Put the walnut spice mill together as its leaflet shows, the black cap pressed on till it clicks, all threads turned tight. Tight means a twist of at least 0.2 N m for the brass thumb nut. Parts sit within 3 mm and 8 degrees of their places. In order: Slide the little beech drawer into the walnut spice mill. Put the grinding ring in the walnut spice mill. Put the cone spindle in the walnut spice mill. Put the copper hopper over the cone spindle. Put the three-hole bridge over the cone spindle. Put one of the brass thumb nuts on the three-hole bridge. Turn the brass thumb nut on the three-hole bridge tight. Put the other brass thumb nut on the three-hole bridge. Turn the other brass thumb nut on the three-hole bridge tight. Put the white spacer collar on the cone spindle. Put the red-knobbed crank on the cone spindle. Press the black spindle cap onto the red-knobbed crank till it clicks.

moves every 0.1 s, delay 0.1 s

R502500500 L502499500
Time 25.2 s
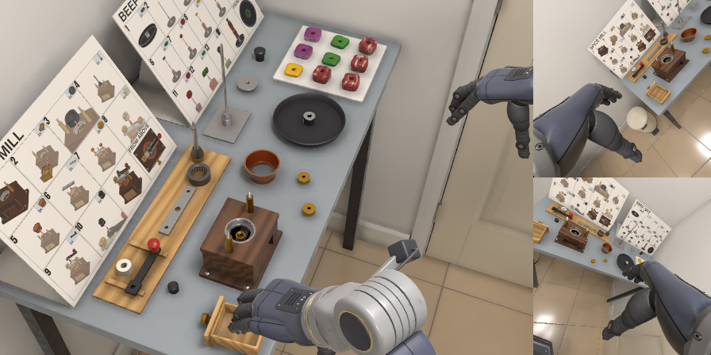C550 R584696435500600500422500563096t515488623i521606624m504606625r487607622l472604602e619691362 L507701353500600500578500438096t515512623i521394624m504394625r487393622l472396602e552699283

R502497500 L502496500
R502490500e500491500 L502490500e500491500
R502482501e500482500 L502482501e500483500
R502476501e499478501 L502476500e499478501
R502476500e499479502 L502475500e498479502
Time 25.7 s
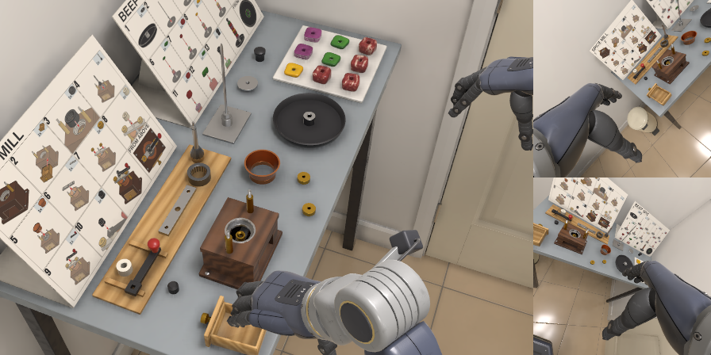C550 R584690435500600500422500563096t515488623i521606624m504606625r487607622l472604602e619687362 L507695353500600500578500438096t515512623i521394624m504394625r487393622l472396602e552695283

R502479500e499481501 L501478501e499480501
R501481500e500481500 L501480501e500481500
R501481500e500481500 L502481500e500482500
R502485500e500485499 L502485500e501485499
R502492500e501491499 L502492500e502491499
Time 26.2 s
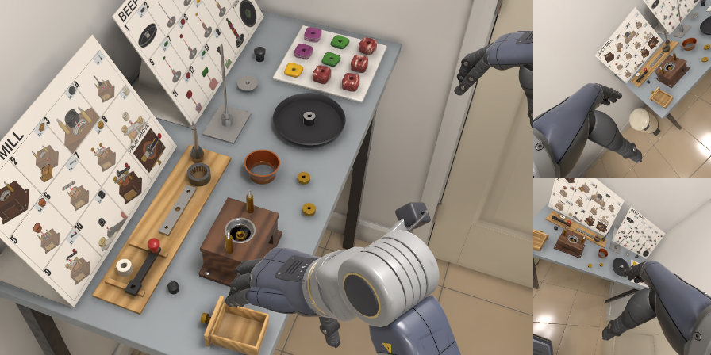C550 R584679435500600500422500563096t515488623i521606624m504606625r487607622l472604602e619675363 L507684353500600500578500438096t515512623i521394624m504394625r487393622l472396602e552683283

hold
hold
hold
hold
hold
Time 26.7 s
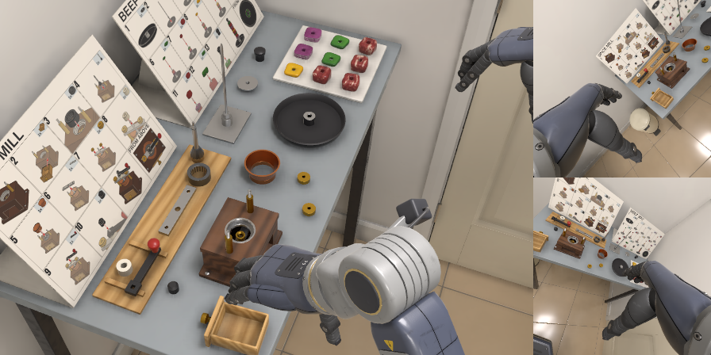C550 R584678435500600500422500563096t515488623i521606624m504606625r487607622l472604602e619673362 L507683353500600500578500438096t515512623i521394624m504394625r487393622l472396602e552681283

B505499503
B513496509
B523492515
B532490520
B540488525
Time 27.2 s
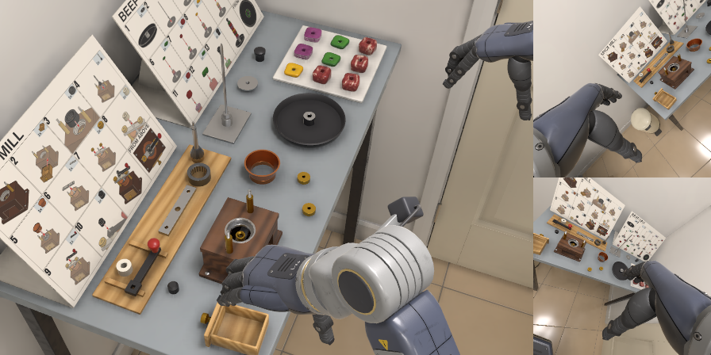C550 R578677437500600500420500560096t515488623i521606624m504606625r487607622l472604602e616673366 L504683354500600501580500440096t515512623i521394624m504394625r487393622l472396602e551681285

R499501504 B546486530
B550485533
B553485534
B553484534
B551485534
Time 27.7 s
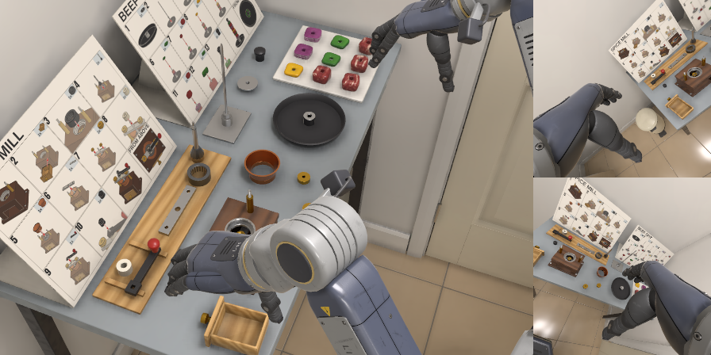C550 R551678451500600500413500550096t515488623i521606624m504606625r487607622l472604602e599673383 L488683359500600500587500451096t515512623i521394624m504394625r487393622l472396602e544681294

B548486532
B543487528
B536489523
B528491518
B519494512
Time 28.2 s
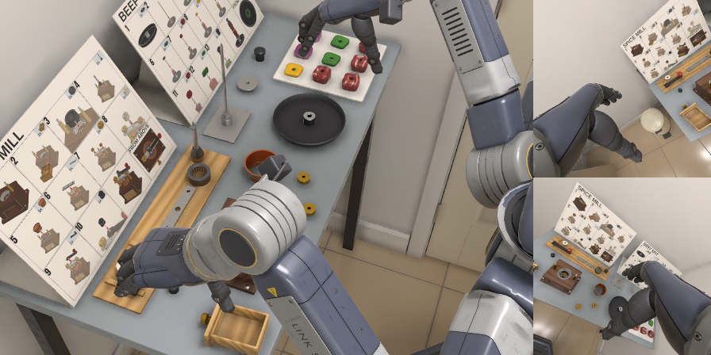C550 R527678459500600500409500540096t515488623i521606624m504606625r487607622l472604602e581673397 L474683361501600500592500460096t515512623i521394624m504394625r487393622l472396602e537681303

B509497506
hold
hold
hold
hold
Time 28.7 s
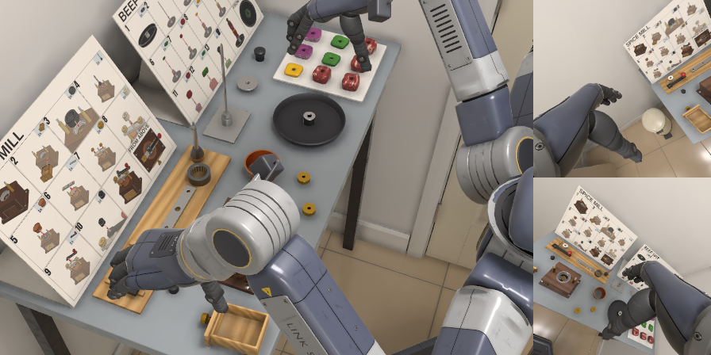C550 R524677459500600500408500539096t515488623i521606624m504606625r487607622l472604602e577673399 L473683360500600500592500462096t515512623i521394624m504394625r487393622l472396602e535681304

hold
hold
hold
hold
hold
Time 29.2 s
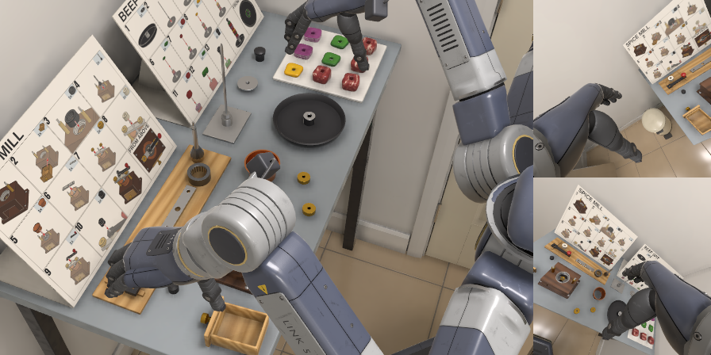C550 R523678460500600500408500539096t515488623i521606624m504606625r487607622l472604602e577673400 L472683360500600500592500462096t515512623i521394624m504394625r487393622l472396602e535681305

hold
hold
Li501500500r500513502l500503502
Li502500500m501500500r500540494l502524507
Li502500500m502500500r502561468l506556494
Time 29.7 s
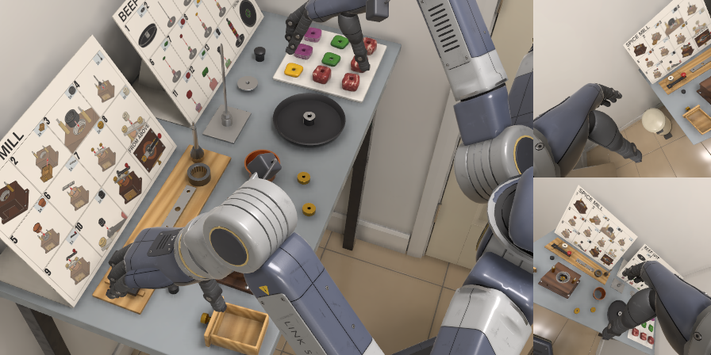C550 R523678460500600500408500539096t515488623i521606624m504606625r487607622l472604602e577673400 L472683360500600500592500462096t515512623i522395624m504394625r487402623l472398604e535681305

Lr503549450l507560465
Lr502522455l504536454
Lr501504477l501507468
Ll500499487
Lt500499501i501503501m500502500r500500497l501499495
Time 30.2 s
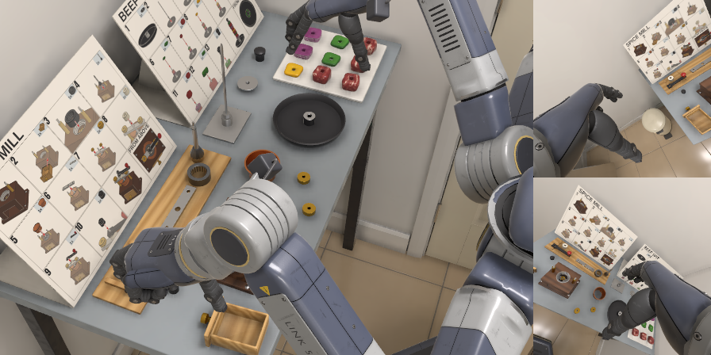C550 R524678460500600500408500539096t515488623i521606624m504606625r487607622l472604602e577673400 L472683360500600500592500462096t515512623i523394624m506394625r490460568l478461563e535681305

R497503504500499500500 L502503503500502500500t500490501i500508501m500510500
R490508509500498500500 L503509506500506500500t500491501m500505500
R481514515500497500500 L505518509500510500500i500505500m500505500
R473520521500496501500 L506525513500514500500t500495501m500503500l500500499
R470524526500495501500e480503516 L506528515500517500500t500499500m500501500
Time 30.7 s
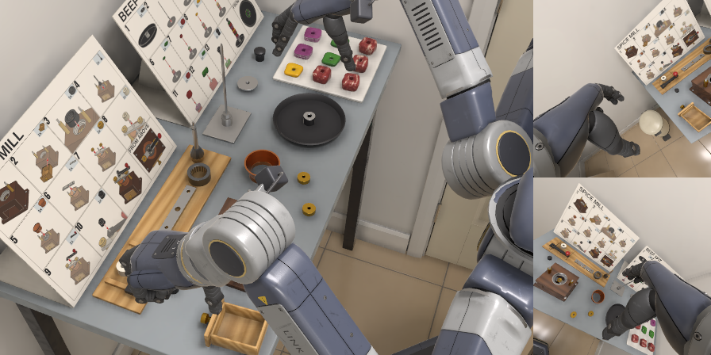C550 R517682464501600500406500535096t515488623i521606624m504606625r487607622l472604602e573674402 L473689363501600500587500451086t515503624i523403625m506401625r490460566l479461560e535685305

R471525530500495500500 L507530515500518500500i500501500m500502500
R473525533500495501500 L507530515500518501500e506523505
R476526536500495501500 L508530515500517501500e506521505
R482526539500495501500 L508531515500517500500e504520507
R487525541500495501500 L507531515500518500500e503520508
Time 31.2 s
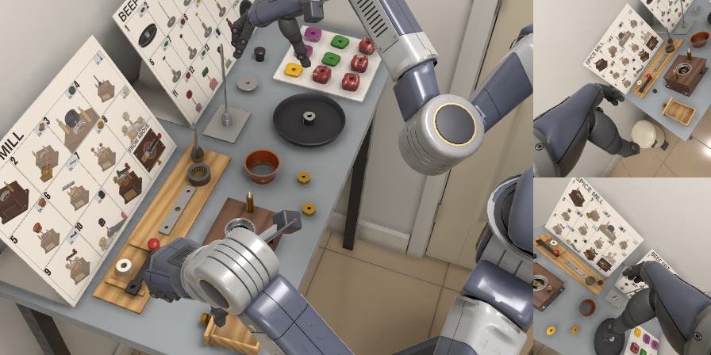C550 R501697482501600500403501526096t515488623i521606624m504606625r487607622l472604602e560675415 L476707371500600500566500425083t515502624i524404625m506404625r490460566l479461559e538698308

R494525543500495501500 L507530515500518500500e502518509
R501526544500495501500 L507530515500518500500e502517509
R509525543500495501500 L507531515500518500500e501515509
R516525542500495501500 L507531515500517500500
R521525539500495501500 L507530515500517500500
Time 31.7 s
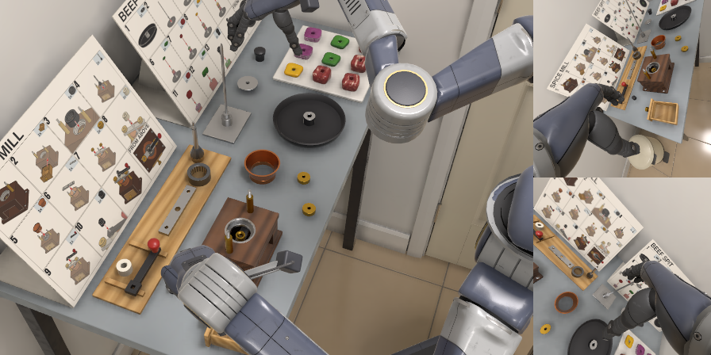C550 R500712506501600499401501516096t515488623i521606624m504606625r487607622l472604602e549678433 L479725379500600500536500407083t515502624i524404625m506404625r490460566l479461559e539708312

R524525537501495501500 L507530515500518500500
R526525535501495500500e494510530 L507531514500518500500
R528524532500496500500e495508531 L507531515500517500500
R524519525500496500500e497508526 L507530515500517501500
R519514518500497500500 L507530515500518501500
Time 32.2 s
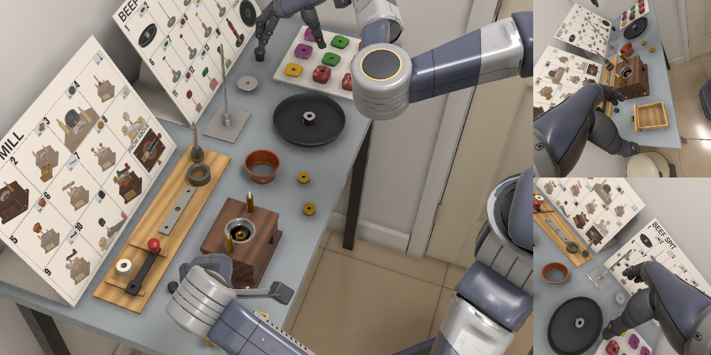C550 R513726525500600500400500507096t515488623i521606624m504606625r487607622l472604602e545684451 L482742388500600500503500400083t515502624i524404625m506404625r490460566l479461559e539715319

R511507510 L507529514500517500500
L507528513500516500500
L505523510500514500500e492501509
L504517508500510500500e492499507
L503509505500505500500
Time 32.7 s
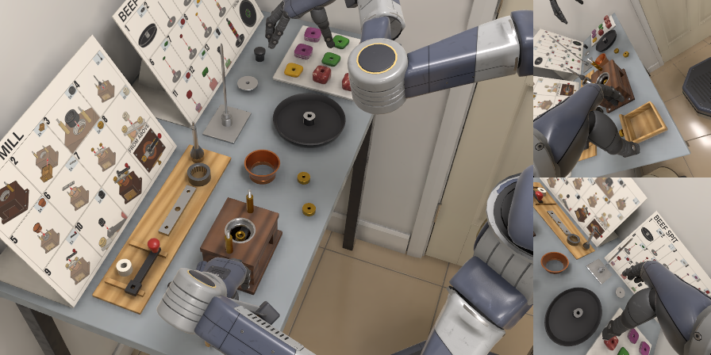C550 R517728528500600500400500505096t515488623i521606624m504606625r487607622l472604602e544686456 L485757395500600500473500404083t515502624i524404625m506404625r490460566l479461559e535718325

hold
hold
R502500500
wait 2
R502500501 L502499501
R503500501
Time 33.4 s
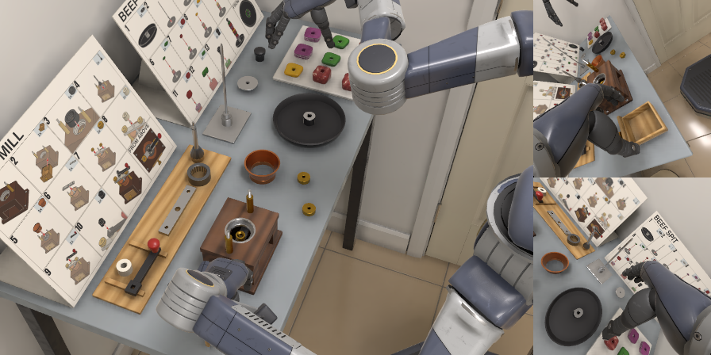C550 R517728528500600500400500505096t515488623i521606624m504606625r487607622l472604602e545686456 L485759395500600500470500405083t515502624i524404625m506404625r490460566l479461559e534718326

hold
hold
L501506499
R501499500 L500514498
L500518499501501500500
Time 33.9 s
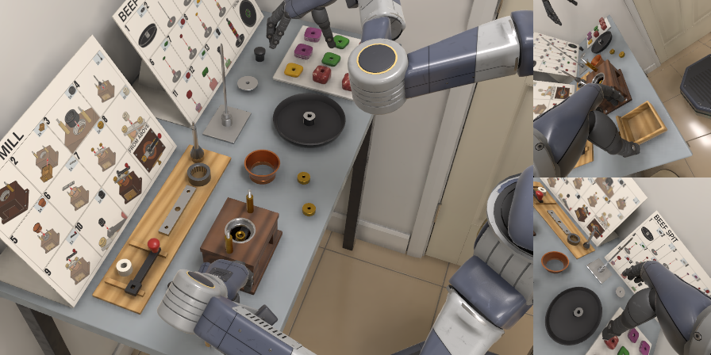C550 R517728528500600500400500505096t515488623i521606624m504606625r487607622l472604602e544686456 L486761395500600500470500405083t515502624i524404625m506404625r490460566l479461559e535718326

L500518500501501501500
L501517500
L501516499
L501514500
L502512500
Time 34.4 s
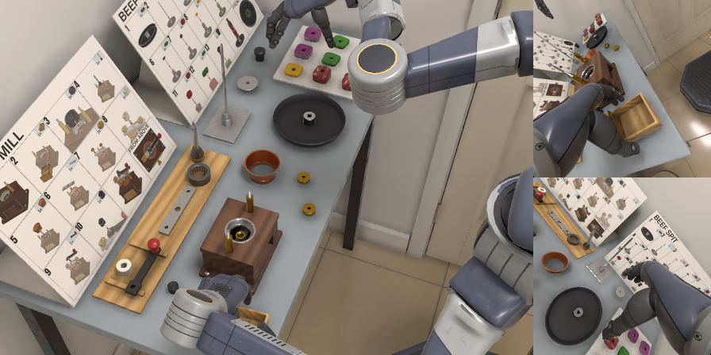C550 R517728528500600500400500505096t515488623i521606624m504606625r487607622l472604602e544686456 L485771395500600501470500405083t515502624i524404625m506404625r490460566l479461559e537722328

L502507500
hold
hold
Lt500495500i500504500m500504500
Lt500487500i500512500m500512500
Lt500487500i500512500m500512500
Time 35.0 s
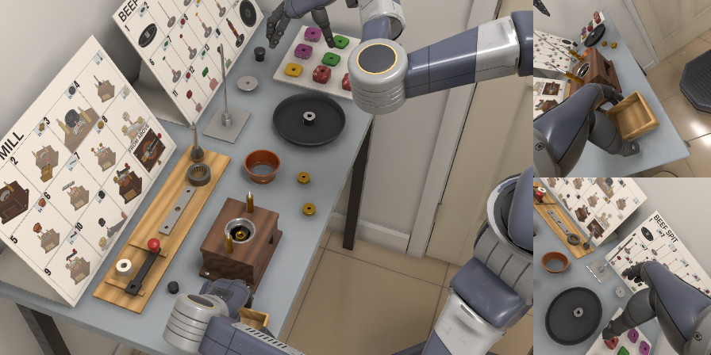C550 R517728528500600500400500505096t515488623i521606624m504606625r487607622l472604602e544686456 L485774395500600501470500405077t515499624i523407625m506407625r490460566l479461559e538723329

Lt500498500i500499500m501500500
Lt500493500i500501500m500501500r500500499l500500499
L501499500t500487500i500505500m500504499r500500497l500500497
Lt500485499i500508500m500507499l501500497
Lm500507499r500500497
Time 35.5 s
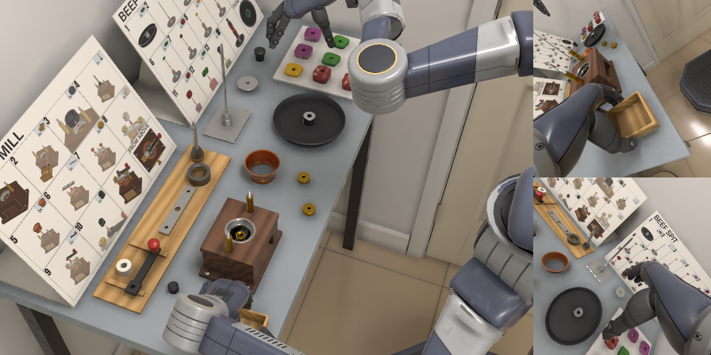C550 R517728528500600500400500505096t515488623i521606624m504606625r487607622l472604602e544686456 L485774395500600501470500405065t515492624i524412625m506412625r490460564l479461557e538723329

Lt501485499i499509500m500509499r500500497l501499498
Lt501486499l501499498
Lr500500497l500500498
L501497500l500500498
L501489500t501485499r500499497l500500498e495494497
L501480501500498500500e495492495
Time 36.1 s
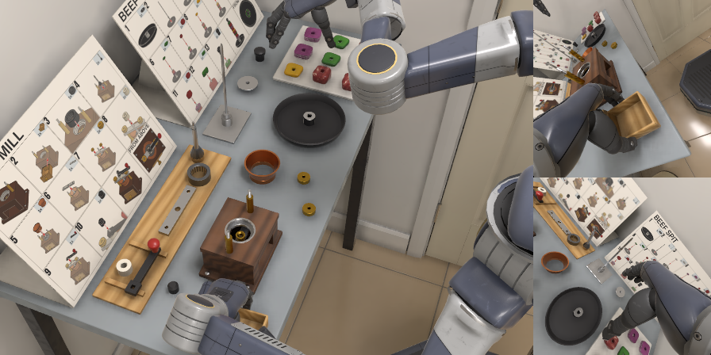C550 R517728528500600500400500505096t515488623i521606624m504606625r487607622l472604602e544686456 L485773395500600501470500405064t515492624i524413625m506412625r490460559l479460553e538723329

L501475501500492500500m500508499r500499498l500499498
L501475500500486500500
L500481500500483500500
L500488501500482500500r500499499l500499499
L500493501500481500500
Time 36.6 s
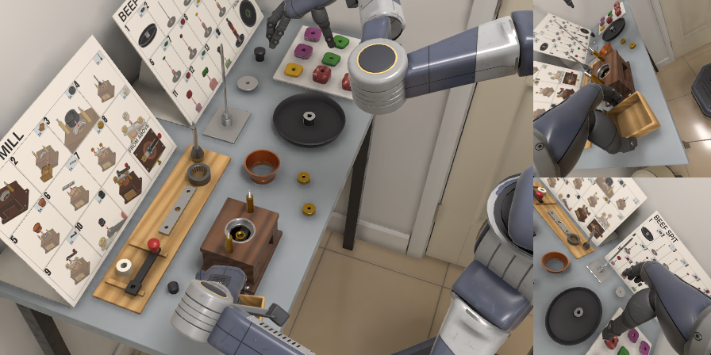C550 R517728528500600500400500505096t515488623i521606624m504606625r487607622l472604602e544686456 L485762395500600500491500400064t515492624i524413625m506412625r490459557l478459551e540722325

L500495501500481500500
L501497500500482500500r499498499e512505498
L500497500500482501500
L500498501500482501500
L501499501500482500500
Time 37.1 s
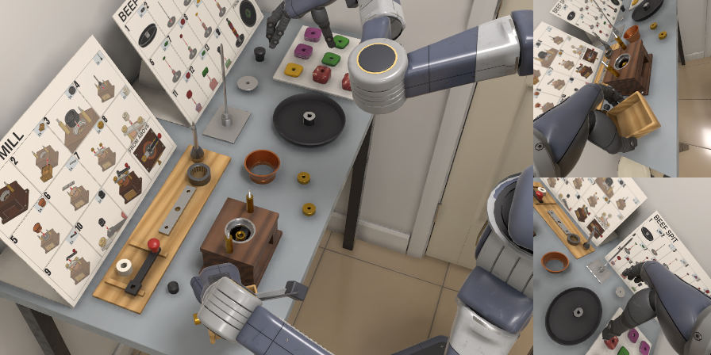C550 R517728528500600500400500505096t515488623i521606624m504606625r487607622l472604602e545686456 L484760395499600500527500404064t515492624i524413625m506412625r490457556l478458551e548726324

L501499500500482500500
L500499501499482500500
L500499501499482500500
L500499501500482500500
L500499500500482501500
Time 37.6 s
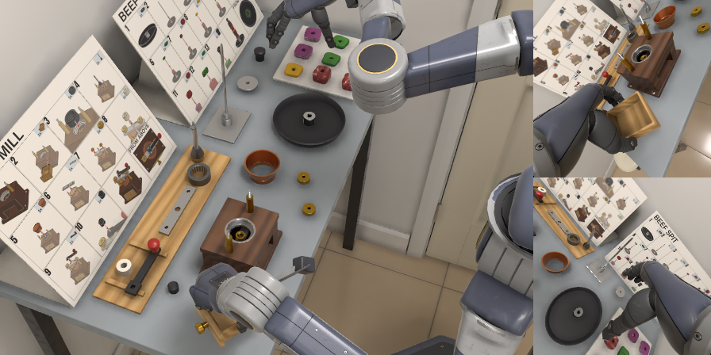C550 R517728528500600500400500505096t515488623i521606624m504606625r487607622l472604602e545686456 L484760395500600500559500419064t515492624i524413625m506412625r490457556l478458550e554731327

L500499500500481501500e507508508
L501499501500481500500
L501499501500482500500
L500499501500482500500
L500499500499482500500
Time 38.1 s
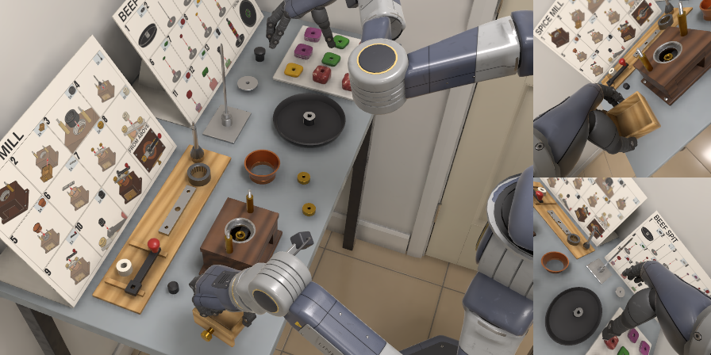C550 R517728528500600500400500505096t515488623i521606624m504606625r487607622l472604602e544686456 L483760395500600500584500445064t515492624i524413625m506412625r490457556l478458550e559736333

L500499500499482500500
L500499501500482501500
L501499500500482501500
L501499500500482500500
L500499501500482500500
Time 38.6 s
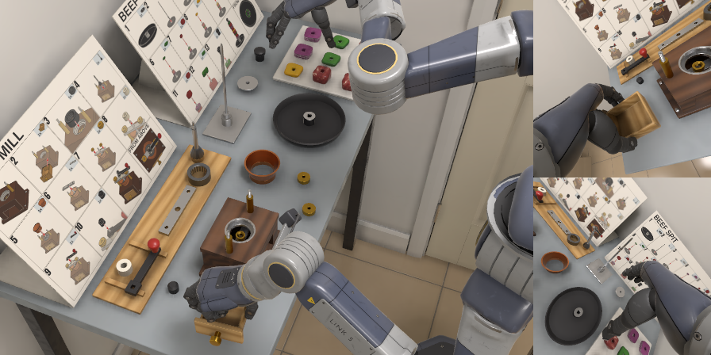C550 R517728528500600500400500505096t515488623i521606624m504606625r487607622l472604602e544686456 L482759396500600500598500478064t515492624i524413625m506412625r490457556l478458550e561740340

L500500501499482500500e489499506
L500500500499482500500
L500500500500481500500
L500500500500481500500
L500500500500482500500
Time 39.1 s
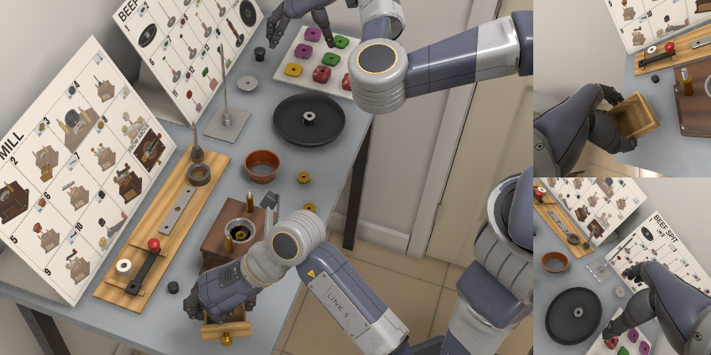C550 R517728528500600500400500505096t515488623i521606624m504606625r487607622l472604602e544686456 L482760396500600499599500514064t515492624i524413625m506412625r490457556l478458550e557740345

L500501500500482500500
L500502501499482501500
L500504500499482500500
L500506500500482500500e485495507
L500509500500484500500
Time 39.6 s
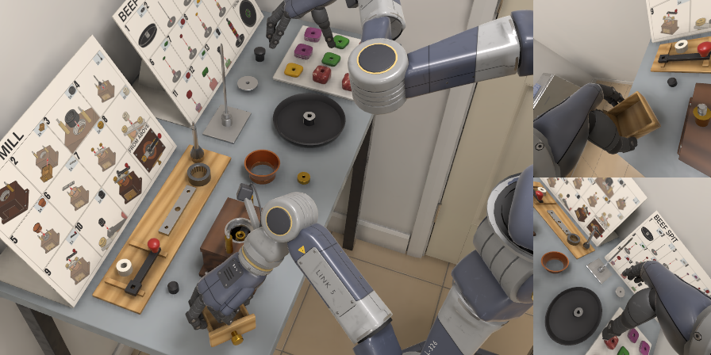C550 R517728528500600500400500505096t515488623i521606624m504606625r487607622l472604602e545686456 L481762396500600499588500548064t515492624i524413625m506412625r490457556l478458550e550739350

L501513500500487500500
L501514500500492500500
L501513500
L501512500
L501511499
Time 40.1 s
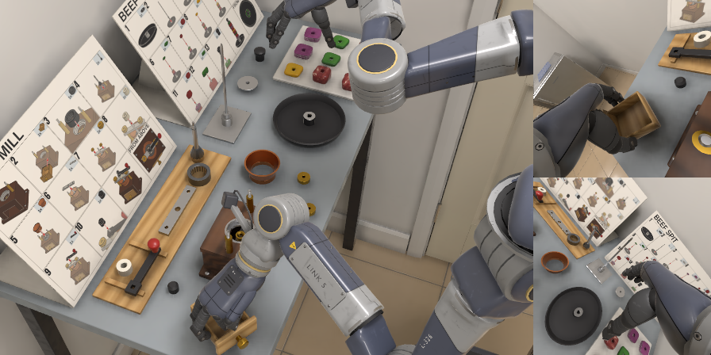C550 R517728528500600500400500505096t515488623i521606624m504606625r487607622l472604602e545686456 L481769396500600499579500562064t515492624i524413625m506412625r490457556l478458550e548739353

L501510500
L502509500t500489500i500506500m500506500
L502505500t500496500i500502500m500502500
Lt500501500i500499500m500499500
Lt500502500i500498500m500498500
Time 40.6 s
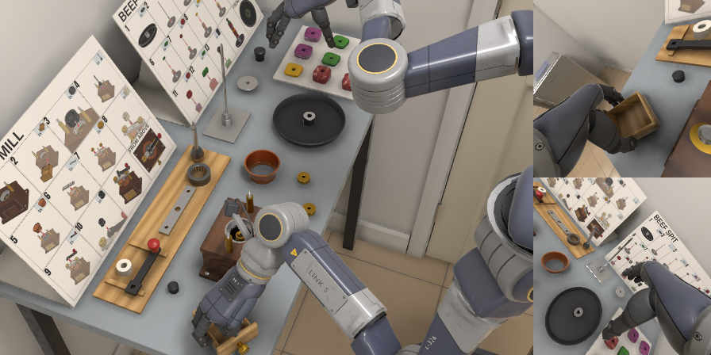C550 R517728528500600500400500505096t515488623i521606624m504606625r487607622l472604602e545686456 L481774396501600499579500561066t515493624i524412625m506412625r490457556l478458550e551740353

Lt500503500i500496500m500497500
Lt500504500i500496500m500496500
Lt500508500i500494500m500494500r500502504l500501504
Lr500501504l500501503
Lt500504500r500502507l501502505
Lr500500504l501501502
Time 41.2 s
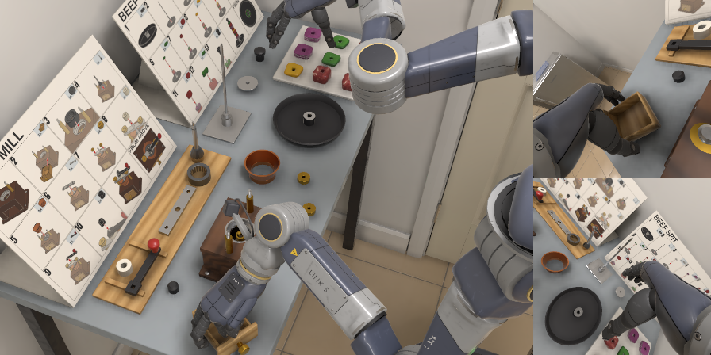C550 R517728528500600500400500505096t515488623i521606624m504606625r487607622l472604602e545686456 L481774396500600499579500561082t515502624i524405626m506405625r490458559l478459554e551740353

Lr500499503l500500502
Lr500500502l500500502
Lr500500502
hold
Lr500501501l500500502
L501499500r500501501
L501494500l501500501
L501487499r500500501l501500501
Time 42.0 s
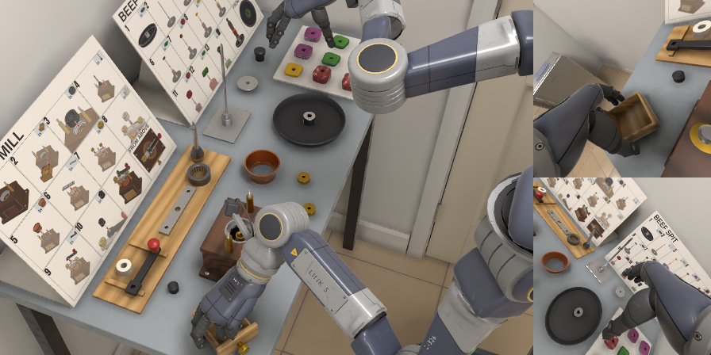C550 R517728528500600500400500505096t515488623i521606624m504606625r487607622l472604602e545686456 L481773396501600499579500561083t515502624i524404626m506404625r490459565l478460559e551740353

L501480499
L501476500
L501479500e486494498
L501485500
L501491499
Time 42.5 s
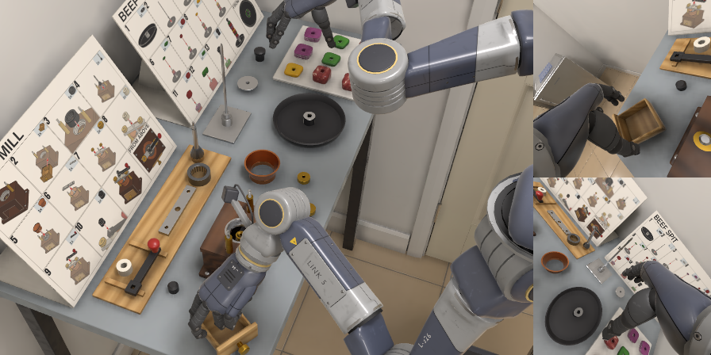C550 R517728528500600500400500505096t515488623i521606624m504606625r487607622l472604602e545686456 L481764396500600499579500561083t515502624i524404626m506404625r490459566l479461560e546738353

L501497500
hold
hold
B499501500
B492505500
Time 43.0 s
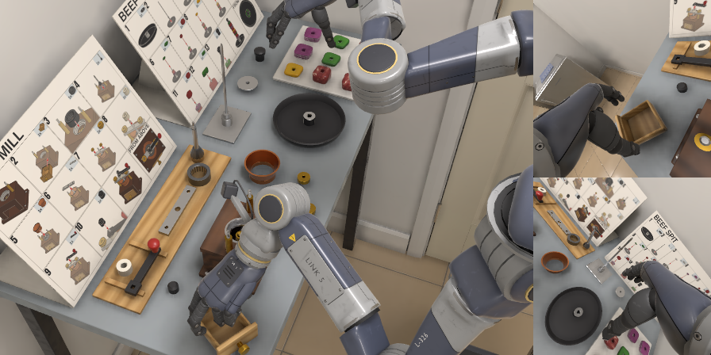C550 R517728528500600500400500505096t515488623i521606624m504606625r487607622l472604602e544686456 L481762396501600499579500561083t515502624i524404626m506404625r490459566l479460560e545738353

B480513500
B469521501
B466523501
B472518500
B485510500
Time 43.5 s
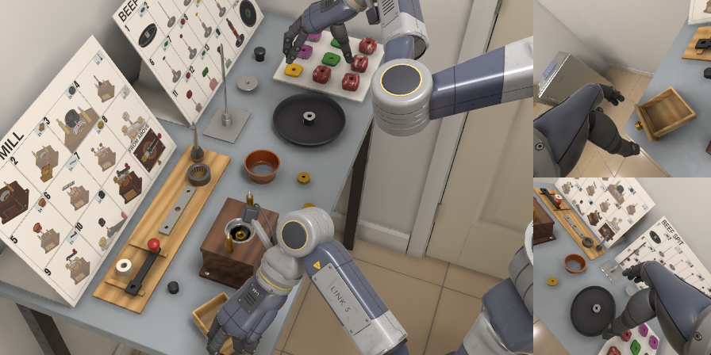C550 R527727514500600500400500504096t515488623i521606624m504606625r487607622l472604602e552686444 L491761382500600499579500562083t515502624i524404626m506404625r490459566l479460560e553738341

hold
hold
hold
hold
hold
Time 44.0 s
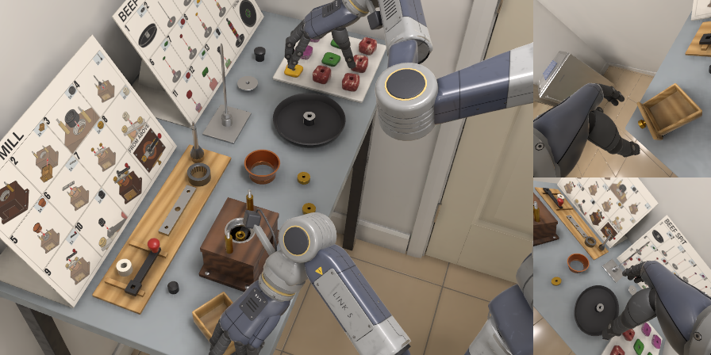C550 R526730515501600499400501505096t515488623i521606624m504606625r487607622l472604602e555686441 L490762382501600498579500561083t515502624i524404626m506404625r490459566l479460560e555737338

hold
hold
hold
hold
L501499501500503501500t500498500i500501500m500501500
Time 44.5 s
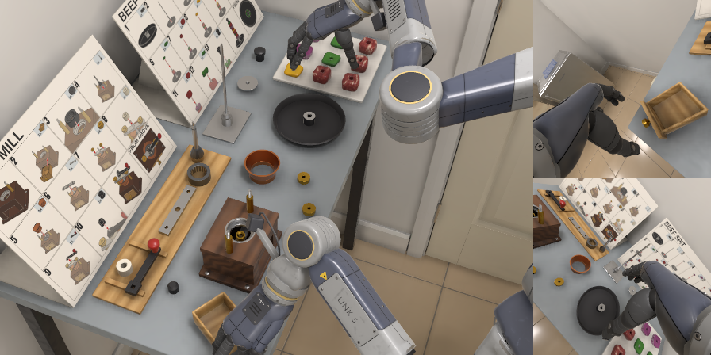C550 R527728513500600500400500504096t515488623i521606624m504606625r487607622l472604602e555686441 L491762380501600499579500562083t515502624i524404626m506404625r490459566l479460560e555738337

L502498500500507502500t500490500i500510500m500510500
L502499500501511503500t500488500i500512500m500512500
L501499501501514503500t500489500i500511500m500512500
L500499502500516504500t500489500i500511500m500512500
L500499503500517504500t500490500i500506500m500505500
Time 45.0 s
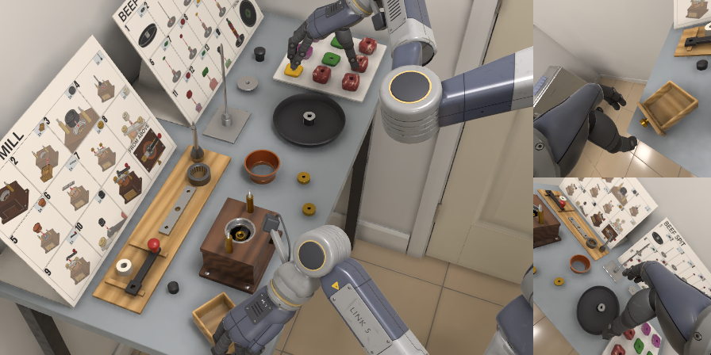C550 R528728513500600500400500504096t515488623i521606624m504606625r487607622l472604602e555686441 L491761381496600500589504545057t515490625i524417626m506418626r490459566l479460560e560739335

L501498502501517504500t500497500i500505500m500505500e519505492
L501498502501517505500t500498500i500504500m500503500
L500498502501517505500i500502500m500502500
L500499502501517504500t500493499i500504499m500503499r500500499l500500499
L501499502501517504500t500498500i500502500m500502500r500501500l500501500
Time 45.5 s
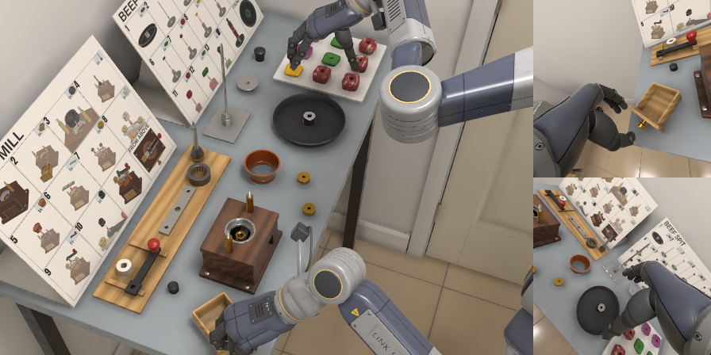C550 R528728513500600500400500504096t515488623i521606624m504606625r487607622l472604602e555686441 L490761383488599504598511514043t515483625i524425626m506425625r490459566l479460560e572742331

L501498502501517504500t500494499i500503499m500504499r500500499l500500499e517501495
L500498502501517504500t500501500i500499500m500499500r500500501l501500500
L500498501501516505500i500498500
L500499501501517505500l500500501
L500499502501517504500
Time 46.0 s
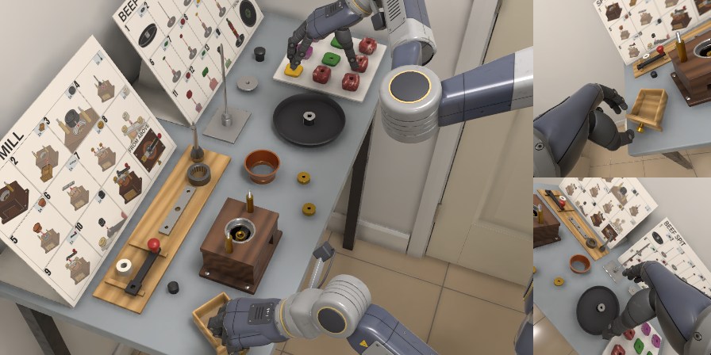C550 R527728513500600500400500504096t515488623i521606624m504606625r487607622l472604602e555686441 L490760384482598510596519482039t515480624i524426625m506426625r490460566l479461559e581743329

L500499502500517504500e493488472
L500499502501517504500r500500499
L500499501501517504500
L500498501501517504500
L500498502501517504500
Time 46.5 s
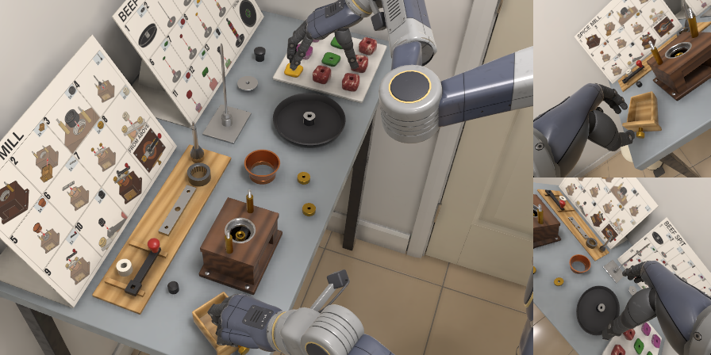C550 R527728513500600500400500504096t515488623i521606624m504606625r487607622l472604602e555686441 L489759386479596517583527451040t515480624i524426625m506426625r490460566l478461560e578736314

L501498502501517504500
L501499502501516504500
L500499502501515504500
L500499501501512503500
L500499501501508502500
